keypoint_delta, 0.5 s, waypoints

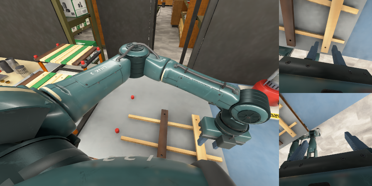R 477 256 -8, 0 100 0, 87 0 -49, 110. L 240 405 157, -1 100 0, 98 1 -22, 40. Base. Head 30 45. Camera 515, 0 70 71, 100 0 0

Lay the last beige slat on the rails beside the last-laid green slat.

R500499500 L509504499501500499501500499 B500500500
